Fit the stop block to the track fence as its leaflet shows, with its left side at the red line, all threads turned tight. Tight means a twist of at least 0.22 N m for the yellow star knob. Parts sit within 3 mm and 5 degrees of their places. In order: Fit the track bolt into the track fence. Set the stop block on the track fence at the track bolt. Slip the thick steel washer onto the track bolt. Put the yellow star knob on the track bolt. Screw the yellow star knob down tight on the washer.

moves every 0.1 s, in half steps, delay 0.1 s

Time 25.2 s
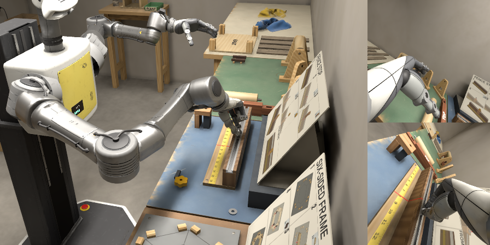C530 R543668519540591486542496591000t517540634i518558635m507549568r489547560e456635438 L519625646553538424416522451104t509510633i525388635m506387635r489387631e393630710

Rt499510497
Rt499508498i501493498
Rt500503499i501498499
Rt500500499i500501500
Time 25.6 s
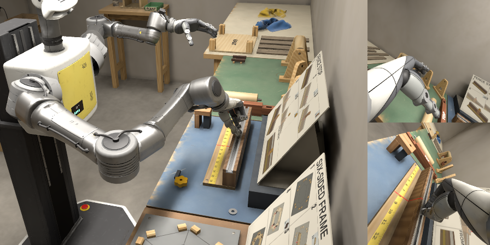C530 R543668519540591486542496591000t517539634i518559636m507548568r489547560e456635438 L519625646553538424416522451104t509510633i525388635m506387635r489387631e393630710

Rt500499500
hold
Rt500499500i500501500
Rt500497500i500503500
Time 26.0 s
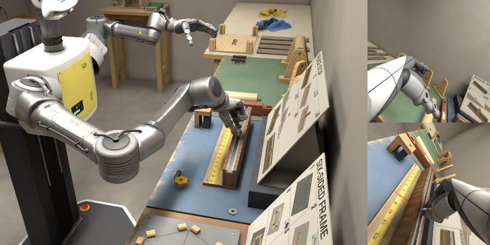C530 R543668519540591486542495591001t516537634i518560636m507548568r489547560e456635438 L519625646553538424416522451104t509510633i525388635m506387635r489387631e393630710

Rt499493500i499509500m500499503r500498503
Ri499509500m500498505r500497507
Rm500499508r500497507
Rt500500501m500500505r500499506
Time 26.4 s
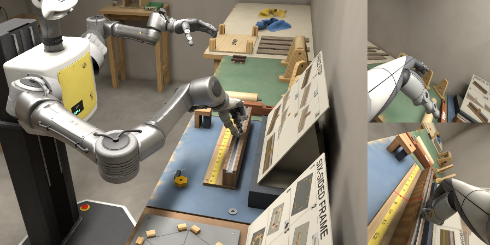C530 R543668519540591486542496591010t515531634i517568636m507547572r489544565e456635438 L519625646553538424416522451104t509510633i525388635m506387635r489387631e393630710

Rt500501500m500501504r500500504
Rm500500502r500500503
Rm500500502
R498496499m500500502
R498482499m500500502
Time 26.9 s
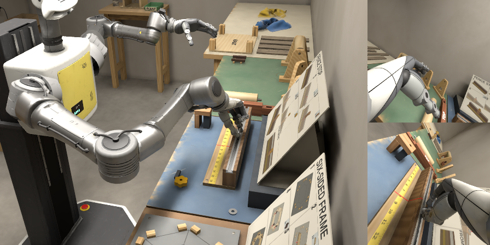C530 R543668519540591486542496591010t515532634i517570636m507547578r489544571e456635438 L519625646553538424416522451104t509510633i525388635m506387635r489387631e393630710

R496466499m499500502
R492454500
R486450502m500500501
R481458505
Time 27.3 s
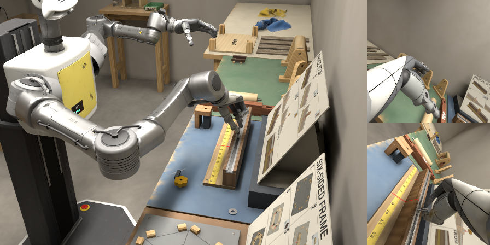C530 R542662519540591486542495591010t515532634i517570636m506547580r489544571e457631438 L519625646553538424416522451104t509510633i525388635m506387635r489387631e393630710

R481468505
R488482501
hold
hold
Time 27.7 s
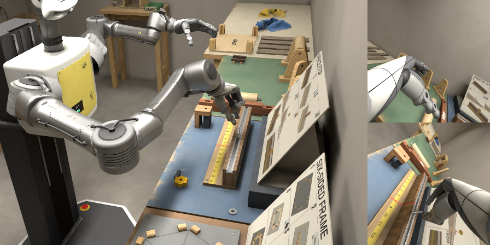C530 R539655520540591486542495591010t515532634i517570636m507547580r489544571e456627437 L519625646553538424416522451104t509510633i525388635m506387635r489387631e393630710

hold
hold
Rt499495501i500506501m499500504
Rt497483503i500517503m499505524
Rt495470501i502531501m498530546
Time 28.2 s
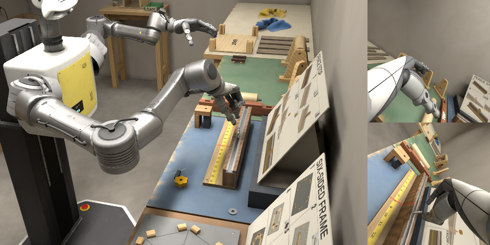C530 R539655520540591486542496591015t515529635i517574637m507547584r489544571e456627437 L519625646553538424416522451104t509510633i525388635m506387635r489387631e393630710

Rt495466498i506531498m499557546
Rt496475496i506524496m499552527
Ri506512498m503535507
Rm502515500
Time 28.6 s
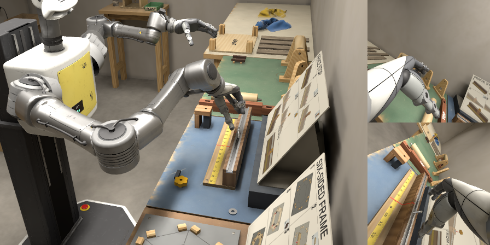C530 R539655520540591486542496591098t509492634i523610635m505602636r489544571e456627437 L519625646553538424416522451104t509510633i525388635m506387635r489387631e393630710

hold
R496498501t501504501i501499501m500498500
R488498516500498500500t501508501i501497500m500493500
R478498535498496501500t502510501i500493500m500490500
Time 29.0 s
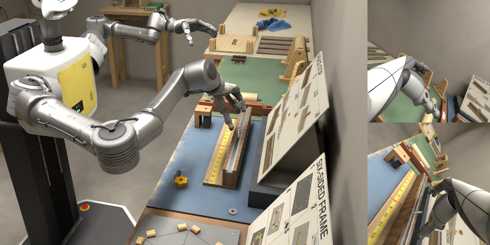C530 R539655521540591486542496591101t509492633i525610636m507610635r489544571e456627437 L519625646553538424416522451104t509510633i525388635m506387635r489387631e393630710

R467498556498494501500t502510500i500491500m500490500
R459498573498494501500t502509500i500490500m500490500e525494533
R454500578498492501500t501503500i500496500m500495500e529494538
R450500584498492501500t501503500i500496500m500497500
